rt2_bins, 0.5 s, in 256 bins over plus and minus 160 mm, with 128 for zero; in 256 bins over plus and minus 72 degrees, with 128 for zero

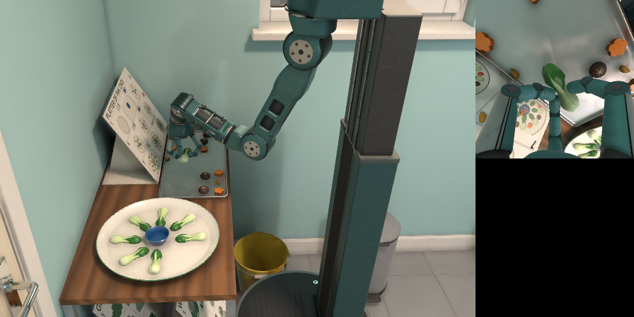R 444 -242 64, 0 -1 -100, -31 95 -1, 14, tips 0 -8 135, 26 15 137, -8 4 137. Base. Camera 300 1148 935, -3 -84 -54, -100 3 1

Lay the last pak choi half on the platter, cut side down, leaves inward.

0 124 227 128 128 128 152 255 128 128 128 128 128 128 128 128 128 128 128 128
